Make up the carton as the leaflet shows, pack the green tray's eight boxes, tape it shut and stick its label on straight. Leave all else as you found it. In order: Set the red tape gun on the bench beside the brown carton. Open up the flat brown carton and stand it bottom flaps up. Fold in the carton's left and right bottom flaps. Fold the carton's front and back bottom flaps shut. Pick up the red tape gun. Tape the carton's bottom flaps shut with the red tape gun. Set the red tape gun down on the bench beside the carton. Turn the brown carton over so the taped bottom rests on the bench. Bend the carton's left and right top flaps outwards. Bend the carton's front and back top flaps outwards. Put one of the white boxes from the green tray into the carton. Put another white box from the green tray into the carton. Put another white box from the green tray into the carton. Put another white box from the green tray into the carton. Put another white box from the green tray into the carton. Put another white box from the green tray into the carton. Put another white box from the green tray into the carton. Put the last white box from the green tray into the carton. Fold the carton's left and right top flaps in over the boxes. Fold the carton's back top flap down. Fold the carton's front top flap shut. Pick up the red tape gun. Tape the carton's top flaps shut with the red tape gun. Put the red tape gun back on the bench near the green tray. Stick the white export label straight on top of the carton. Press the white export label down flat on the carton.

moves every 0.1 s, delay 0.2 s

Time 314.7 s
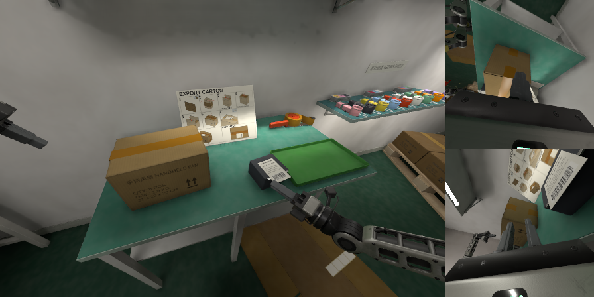C540 R540599326432497573532589533024e621557248 L376562333537590522456496590000e373515250 E492540

R519505498490514507500 L527500500503507502500
R519505498488513507500 L528502500503507502500
R518506498487511506500 L531503500503507502500
R517506500486510505500 L533503501503507502500
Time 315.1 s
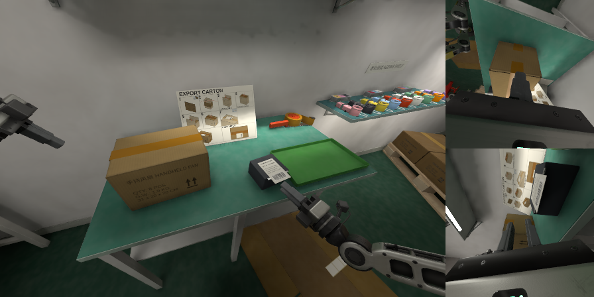C540 R549601325450502586527596513024e621556243 L388562333536591521467491594000e373514249 E492540

R516508502484508505500 L535502500504508502500e501496500
R515509503483506505500 L538502499505508502500e502494502
R512510506485504504500 L538501499505507501500
R509510509486502503500 L535500499505507501500
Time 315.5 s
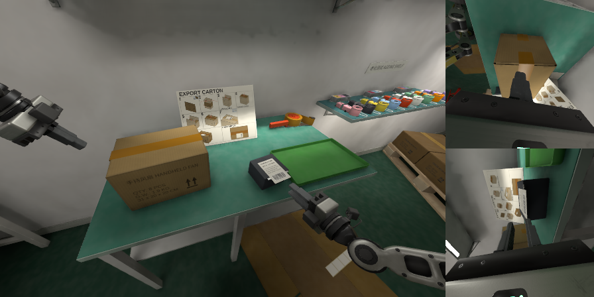C540 R556604325461519590519597487024e624549244 L403563333535591522478485596000e373514249 E492540

R506507508490501502500 L525499499503505501500
R504504504495501501500 L514499499502503500500
R502502502 L506500500501501500500
R500500501499500500500 L501500500
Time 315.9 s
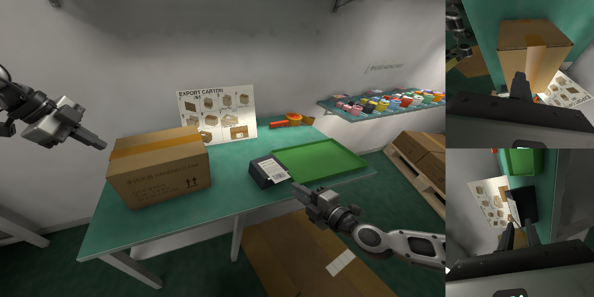C540 R560608328463533587514594470024e625543248 L416563332536590525487479597000e374512250 E492540

hold
hold
hold
R494504511
R488507522501499500500
